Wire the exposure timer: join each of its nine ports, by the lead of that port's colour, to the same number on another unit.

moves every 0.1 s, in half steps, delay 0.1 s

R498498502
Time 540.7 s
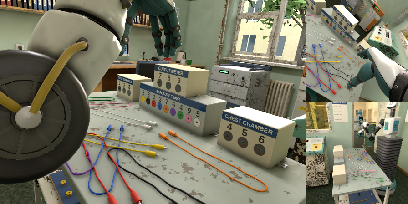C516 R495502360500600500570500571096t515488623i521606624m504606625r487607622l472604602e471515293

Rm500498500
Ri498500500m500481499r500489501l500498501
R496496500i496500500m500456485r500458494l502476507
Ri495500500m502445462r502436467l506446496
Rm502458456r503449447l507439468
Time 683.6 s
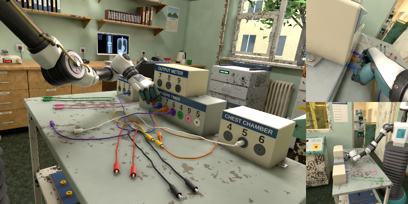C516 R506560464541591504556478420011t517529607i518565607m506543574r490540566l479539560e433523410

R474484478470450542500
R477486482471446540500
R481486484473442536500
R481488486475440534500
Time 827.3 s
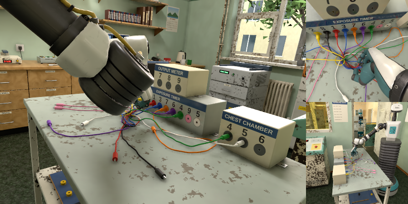C516 R484555437447579530584553511010t518529606i517565608m507543574r490541566l478539559e484513339

hold
hold
hold
hold
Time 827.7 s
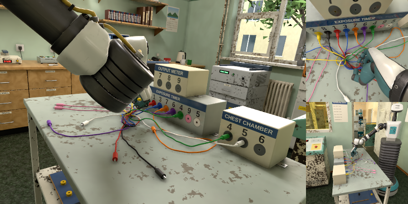C516 R484555438447579530584553510010t518529606i517565608m507543574r490541566l478539559e485513339

hold
hold
R473496514503488494500
R447496528503472490500
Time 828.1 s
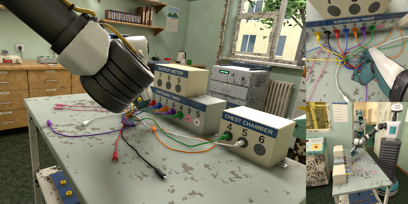C516 R484555438447579530585552511010t518529606i517565608m507543574r490541566l478539559e485513339

R421496537505458486500
R410496539510448483500
R398496539514442479500
R392496541516436479500
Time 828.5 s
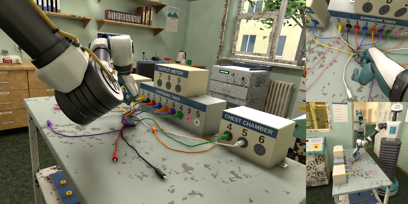C516 R468555445448583518582543539010t518529606i517565608m507543574r490541566l478539559e471523346

R390496541518434481500
R390496543519434484500
R392496541523436486500
R392498541525434488500
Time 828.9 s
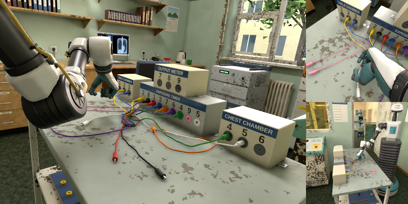C516 R447555453453588506560527576010t518529606i517565608m507543574r490541566l478539559e452530353

R392510539525434492500
R394520539525436494500
R407536532522442498500
R421544527520450500500
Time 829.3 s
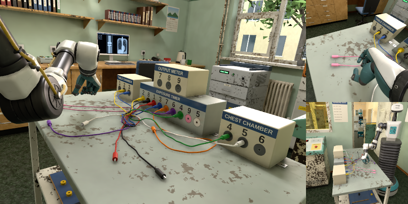C516 R426558461457590501521510597010t518529606i517565608m507543574r490541566l478539559e438532358

R444540519516464501500
R459528511510476501500
R480512504506488501500
hold
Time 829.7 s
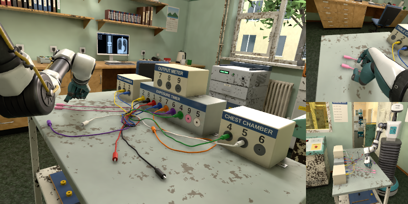C516 R416565465457590499499501600010t518529606i517565608m507543574r490541566l478539559e432531362

hold
R500498496500500500500
hold
R492502497
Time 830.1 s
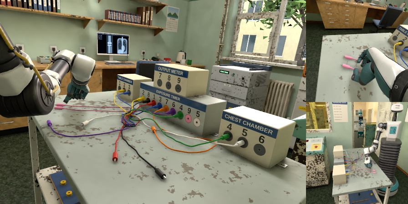C516 R415566465456590499497500600010t518529606i517565608m507543574r490541566l478539559e432531362

R478510496
R464518495
R458526494
R462528495
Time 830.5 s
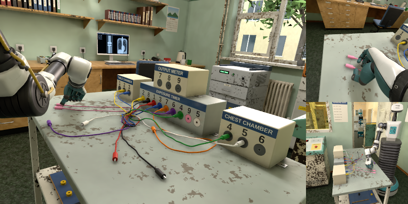C516 R410569465456590498497500600010t518529606i517565608m507543574r490541566l478539559e429531361

R476526496500500500500
R486522497
R494516497
R496508498
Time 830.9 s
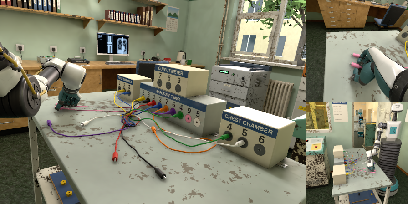C516 R406575464456590498497500600010t518529606i517565608m507543574r490541566l478539559e425532361

R498502498
hold
hold
hold
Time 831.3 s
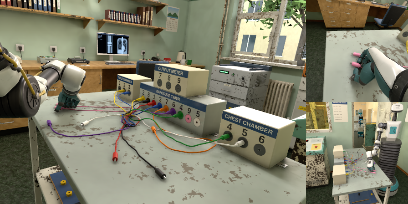C516 R406576464456590498497500600010t518529606i517565608m507543574r490541566l478539559e424532361

hold
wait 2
R500494498
hold
hold
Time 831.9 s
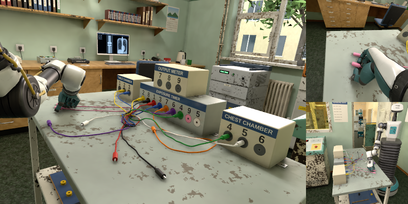C516 R406576464456590498497500600010t518529606i517565608m507543574r490541566l478539559e424532361

hold
hold
hold
R498498498t500505500i501495500
hold
